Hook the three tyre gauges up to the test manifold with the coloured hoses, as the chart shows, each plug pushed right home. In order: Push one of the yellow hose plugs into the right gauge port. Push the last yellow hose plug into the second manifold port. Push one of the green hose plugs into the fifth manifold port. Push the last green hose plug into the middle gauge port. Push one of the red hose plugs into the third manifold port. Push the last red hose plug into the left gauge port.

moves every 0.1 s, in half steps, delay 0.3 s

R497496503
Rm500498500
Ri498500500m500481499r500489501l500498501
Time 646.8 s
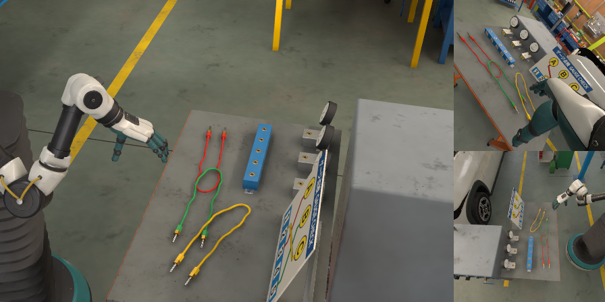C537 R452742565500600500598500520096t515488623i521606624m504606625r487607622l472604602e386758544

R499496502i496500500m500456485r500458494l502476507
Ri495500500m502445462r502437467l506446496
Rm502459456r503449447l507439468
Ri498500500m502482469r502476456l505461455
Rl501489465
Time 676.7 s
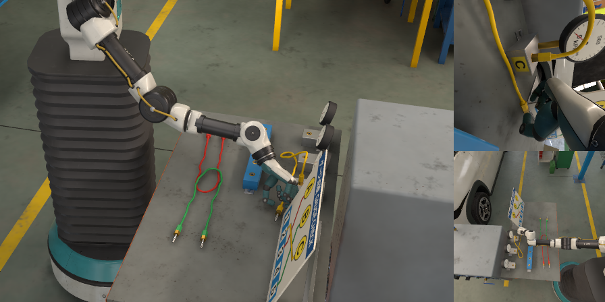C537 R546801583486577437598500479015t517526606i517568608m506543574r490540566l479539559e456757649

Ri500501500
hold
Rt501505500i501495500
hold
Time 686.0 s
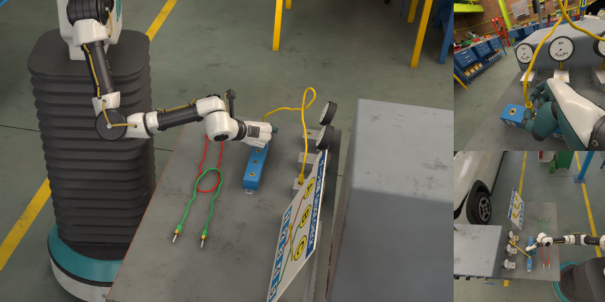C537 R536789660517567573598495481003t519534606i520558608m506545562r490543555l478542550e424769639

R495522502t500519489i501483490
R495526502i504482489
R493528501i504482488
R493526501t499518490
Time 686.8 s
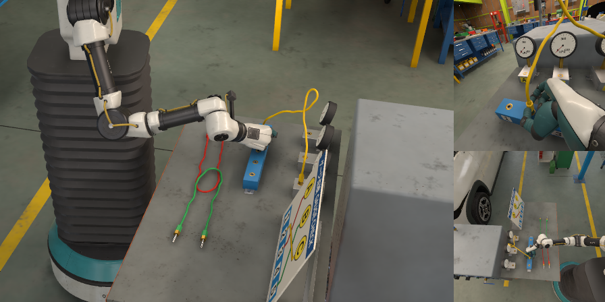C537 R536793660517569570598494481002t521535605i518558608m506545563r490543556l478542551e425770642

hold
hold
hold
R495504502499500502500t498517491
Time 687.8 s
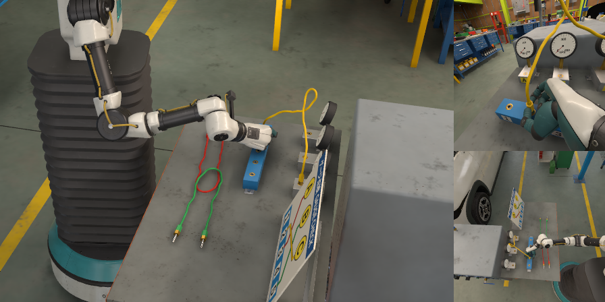C537 R536792660517569570598494481003t520534606i518559609m506545563r490543556l478542551e424770641

Rt498497500m500500506l500499503
Rt497499501i499502500m500500506r500498507l500499504
R497496501t498497501i499503500m500500506r500500504l500499502
R496490494497502501500m500499505r500500504l501498504
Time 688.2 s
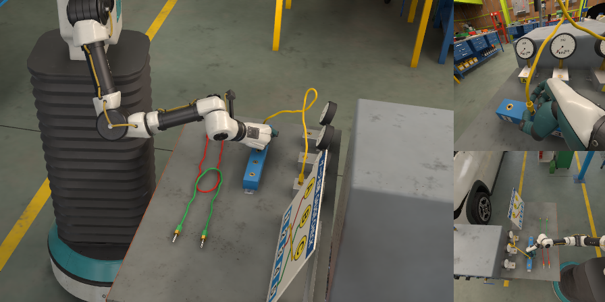C537 R536792660518569570598494481012t520528606i518566608m506544567r490542559l478541553e424770641

R494482483492502503500t499497500r500500502
R491472462484500507500r500500502l501499504
R490466440478500511500m500500501r500500502l500500502
R485468414473500513500
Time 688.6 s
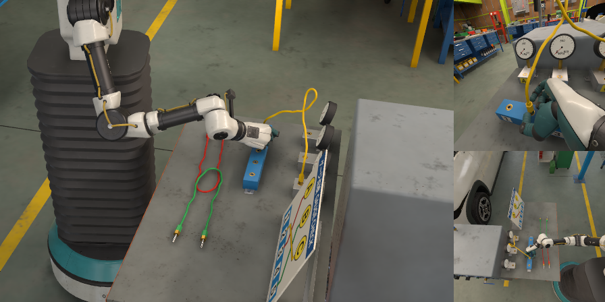C537 R536791659517571568598495481016t518526606i517568608m506544573r490541564l479539557e424770640

R483472398470500511500r500499501
R480478389468500511500
R479482386468500511500
R477486385466500510500
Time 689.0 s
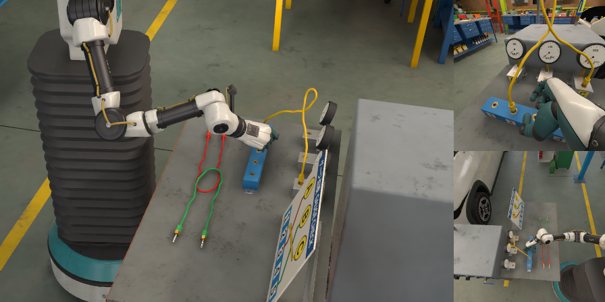C537 R533786643512582556598499481016t517525606i517568608m506544574r490541566l478539559e425763630

R476486389466500510500
R471490389466500510500
R467492390467500508500
R460496391465498507500
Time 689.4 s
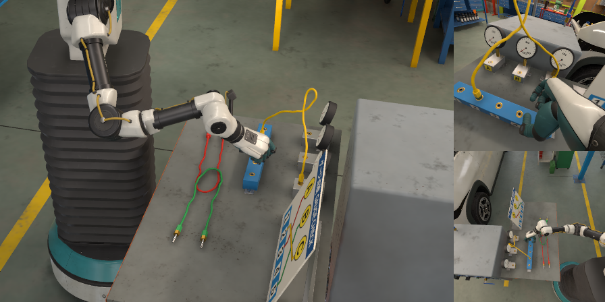C537 R529784620506593536598501481016t517525606i517568608m506544574r490540566l478539559e424753619

R455500392463498507500
R451502396460498508500
R446506399460500508500
R441510405460498508500
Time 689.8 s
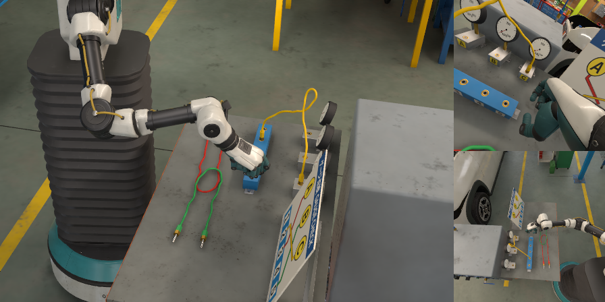C537 R522784597501599514598502482016t517525606i517568608m506544574r490540566l478539559e419745611

R438516408458498507500
R435520416458498507500
R435524425457498506500
R440524435457496506500
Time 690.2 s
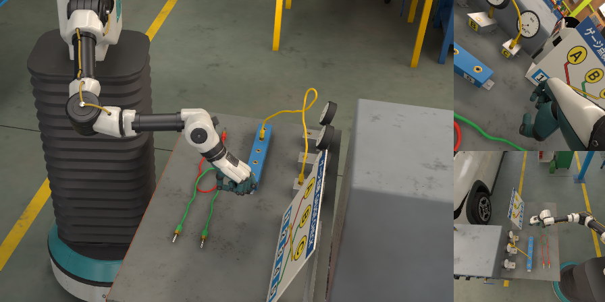C537 R511786576496599487598502482016t517525606i517568608m506544574r490540566l478539559e410735604

R445526448457496504500
R454526460459496505500
R460528471459498505500
R474524483464498505500
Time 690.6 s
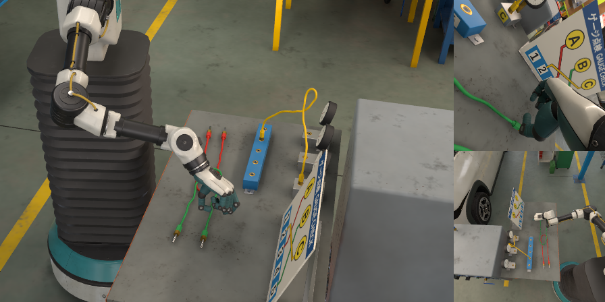C537 R500791561493591459599501484016t517525606i517568608m506544574r490540566l478539559e402727600

R486516492471498503500
R496506499482498501500
hold
R499496502497500501500
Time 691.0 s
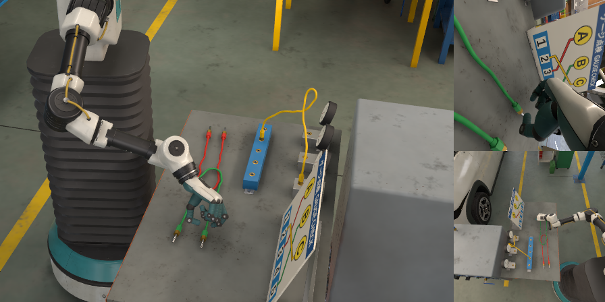C537 R494796556491579439599500486016t517525606i517568608m506544574r490540566l478539559e398736604

hold
hold
hold
R500512500
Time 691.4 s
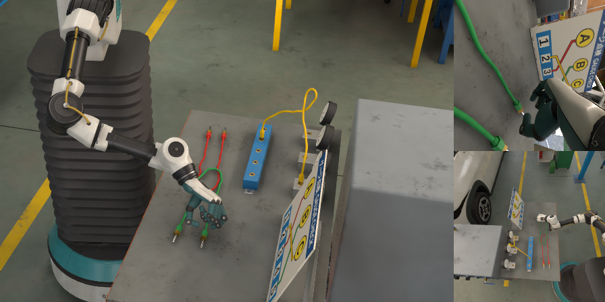C537 R494796556491576436599500486016t517525606i517568608m506544574r490540566l478539559e398738605

R500528500
R500534500
R501528503
R501520503
R499514504
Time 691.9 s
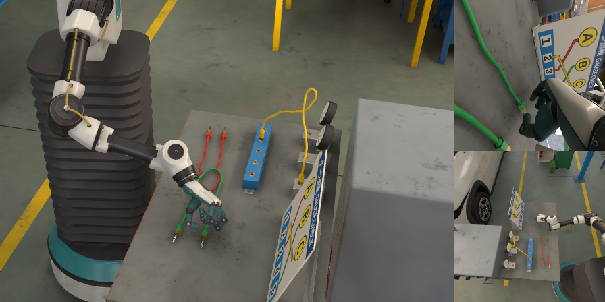C537 R494800556491577436599500486016t517525606i517568608m506544574r490540566l478539559e399744609

hold
hold
R499502502502500501500
Rt501505500i501495500
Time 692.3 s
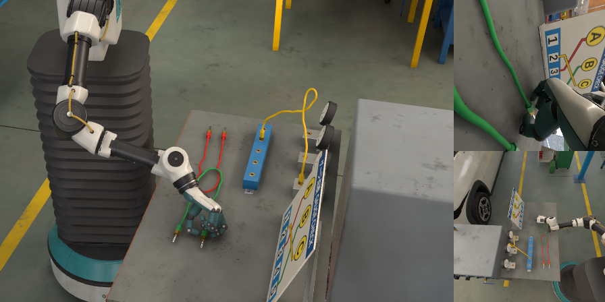C537 R494804556491576436599500486016t517525606i517569608m506544574r490540566l478539559e400748611

hold
hold
Ri500495500
hold
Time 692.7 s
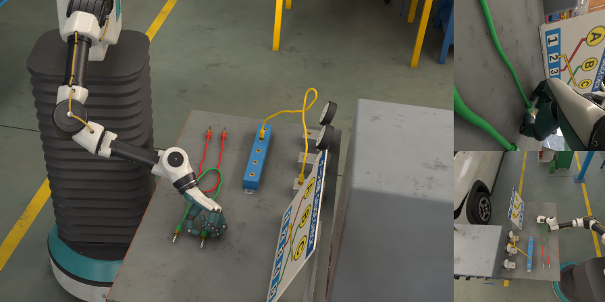C537 R494804556491577436599500486012t517528606i517566608m506544574r490540566l478539559e400748611

Rt500497500i501495500
Ri501495500
hold
Ri500496501
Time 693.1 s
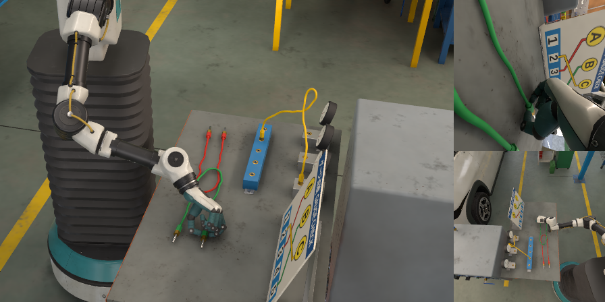C537 R494804556491577437599500486008t517530606i518562607m506544574r490540566l478539559e400748611

Ri500496501
Ri500496501
Ri501495500
hold
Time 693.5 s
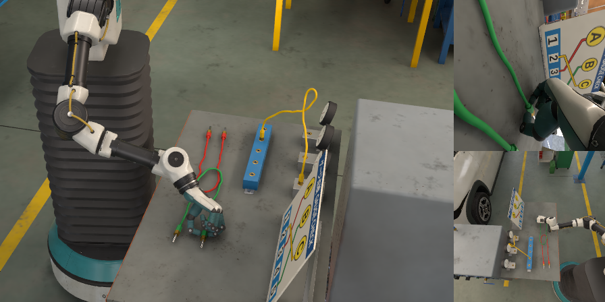C537 R495804556491577437599500486009t517527606i518558607m507544574r490540566l478539559e400748611

Ri500499500
Rt501507498i501495497m500500499r500500499l501500499
Rt501515495i502489493m500500497r500500497l501500497
Rt502519492i504484490
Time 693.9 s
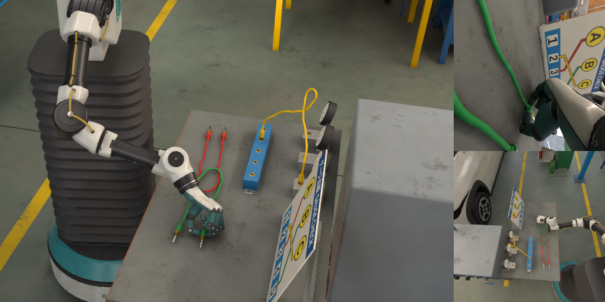C537 R495804556491577437599500486008t517527606i519555607m507544574r490540566l478539559e400748611

Ri503483489m500500497r500500497l501500497
R497498501t502517490i504481488m500500497r500500497l501501497
R497490501m500500497
R499476502i504480487m500500497r500500497l500500498
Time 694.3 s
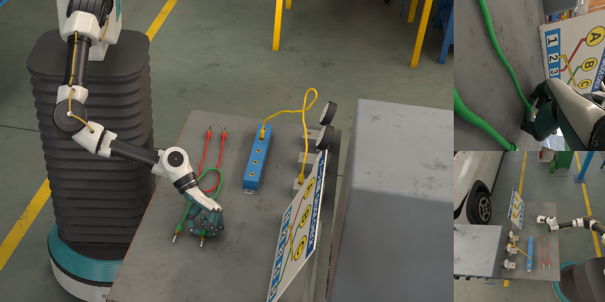C537 R494804556491577437599500486003t518532606i519556608m507544571r490540563l479539556e400748611

R499460502t500514491i504482488m500500497r500500497l500500498
R499446502t499510494i503486492m500500497l500500498
R497440501t498505496i502489494m500500497r500501497l500501498
R499450502m500500497
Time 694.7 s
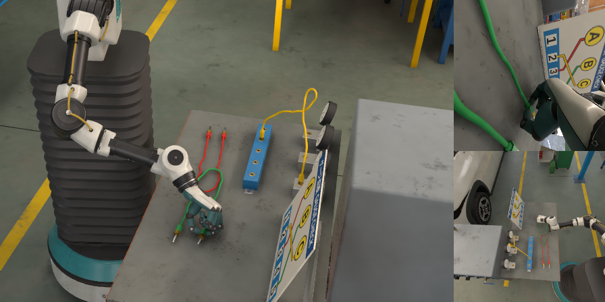C537 R494800556491577437599500486002t520532607i519556608m507544567r490540559l479539553e399743608

R501472503l500501499
R501490503m500501498r499501499l500501499
R499496502
hold
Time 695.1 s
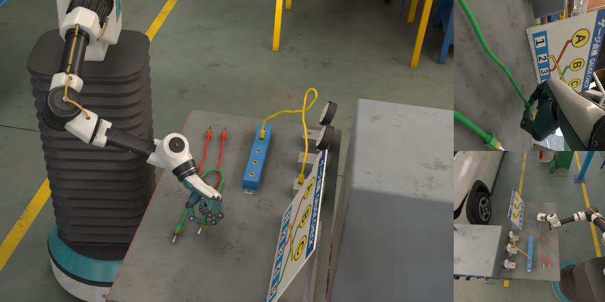C537 R494792556491577437599500486003t519532607i519556608m507544564r491541557l479540551e398731602

Rr500502500l500501500
R500494504
R507486509508504501500
R517478517517508505500
R535468538526512504500
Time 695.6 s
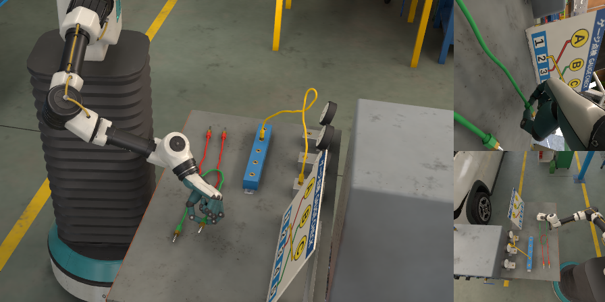C537 R494792556491577437599500486003t519532607i519556608m507545563r490542556l478542551e398731602

R549468556535514503500
R556470570539514500500t497507495i502488493
R556476574540512497500t497505495i502489494
R550480574542510493500
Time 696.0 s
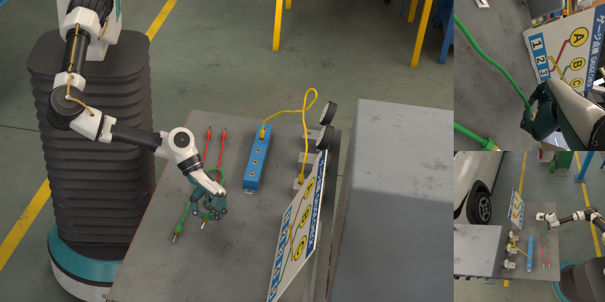C537 R498788560486584448598504480003t519532607i519556608m507545562r490543556l478542551e404735603

R543482571542510491500
R534484565540508490500t500505496
R529486561539508490500
R526486558539508488500
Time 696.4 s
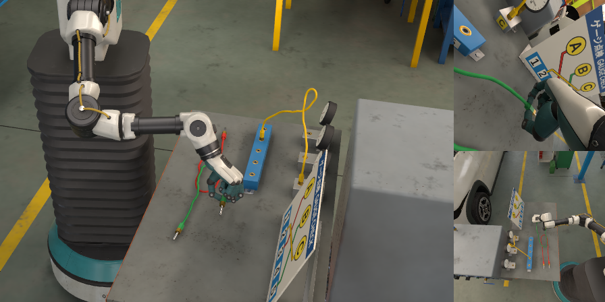C537 R509785575485595474596508474003t517533607i520556609m507545562r490543556l478542551e414743608

R525486555540510486500
R522488552538510485500
R520490551539508483500t501505495
R519490551539508483500
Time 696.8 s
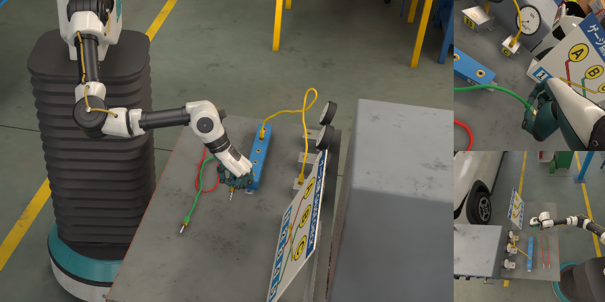C537 R515783588491600501595509472003t517533607i520556609m507545562r490543556l478542551e417742608

R517490548539508483500t501506495i501488493
R519490544539508483500t501505495i501489493r500500499
R518492542540508481500t500505496
R517494539538508481500
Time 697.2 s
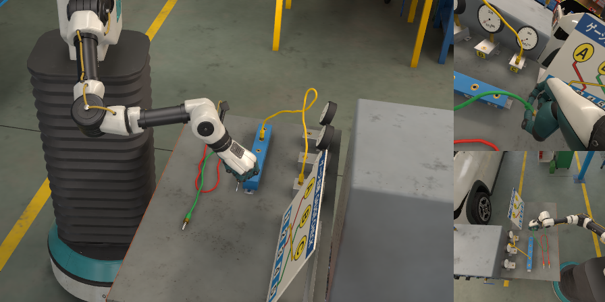C537 R519782599502596526594507468003t517533607i520556609m507545562r490543556l478542551e415740607

R515494538538508481500t500506495i499488493
R516494536538508481500i498489494
R515494532538508481500t501505496
R514498529538508481500
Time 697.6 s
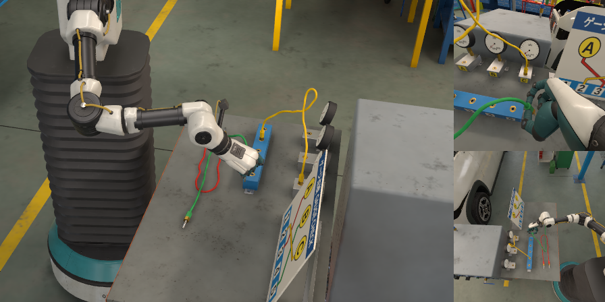C537 R523780607515586550593504465003t517533607i523555608m507545562r490543556l478542551e413738606

R511500526536508480500
R509502521536508480500
R507502516536508480500
R504502510531506482500
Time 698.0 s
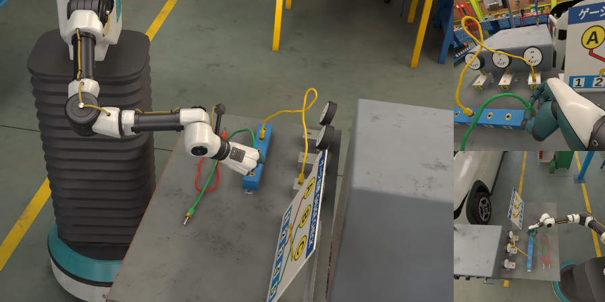C537 R527780614528568568592502461003t518532607i518556609m507545562r490543556l478542551e411740606

R501502507525506486500t500507494i503487492
Rt500509493i503485491
Rt500505496i502489494
hold
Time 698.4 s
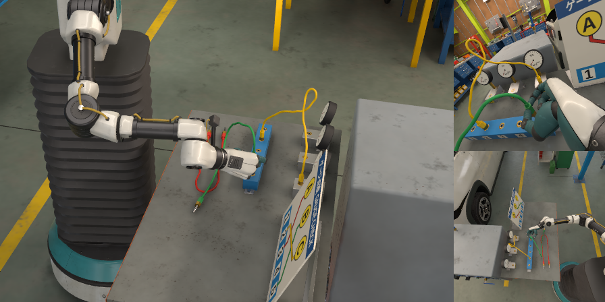C537 R529780617538547580590500457003t518532607i518556609m507545562r490543556l478542551e411741607

R499496504500500500500
hold
hold
hold
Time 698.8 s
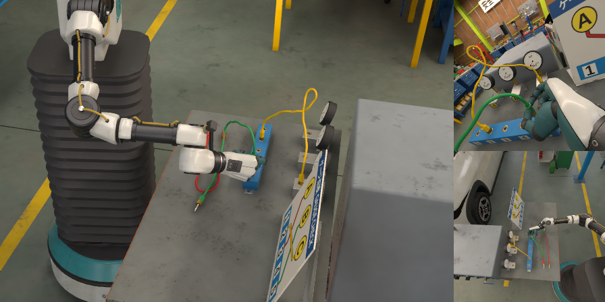C537 R529780617540543581590500455003t518532607i518556609m507545562r490543556l478542551e411742607

hold
R501504498494500500500
R501512496489500500500
R501518498489500500500
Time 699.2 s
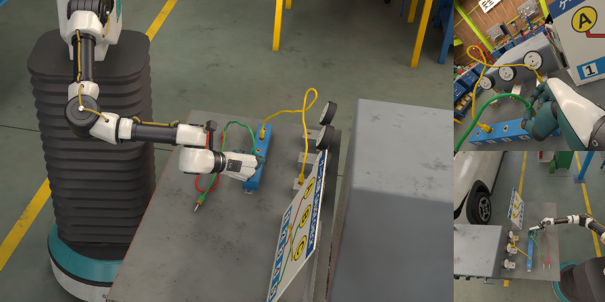C537 R529780617540543581590500455003t518532607i518556609m507545562r490543556l478542551e411742607

R500516500
R499512502
R499510502
R499506504494500504500
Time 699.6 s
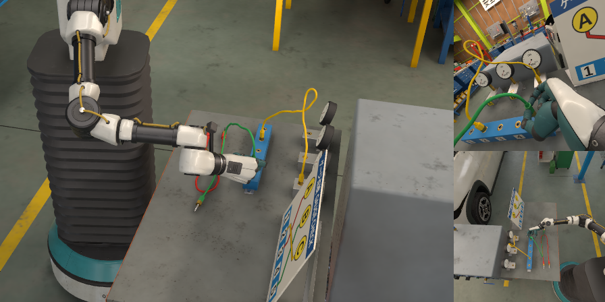C537 R529784616540547578590497456003t518532607i519556609m507545562r490543556l478542551e411744609

R499500504486500507500
R499494504482498508500
R499494504484500509500
R499496502489500506500
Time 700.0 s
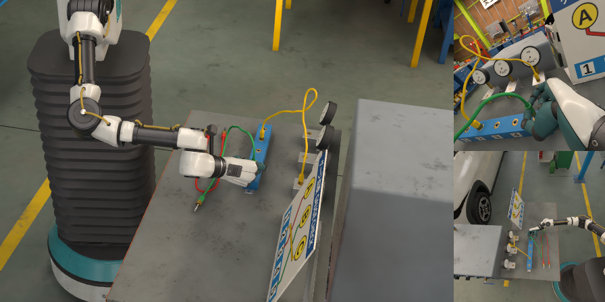C537 R529786616539551577590498456003t518532607i519556609m507545562r490543556l478542551e411745610

hold
Rt498506495i502489493
hold
hold
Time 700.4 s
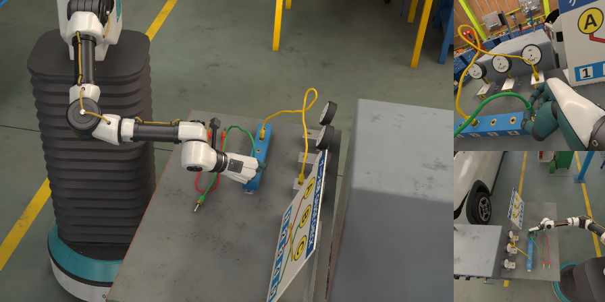C537 R529786616537559572590498456003t519532607i519556609m507545562r490543556l478542551e411745610

R497496501501500496500
R496500500
R495504502496500499500
R497510503487500506500
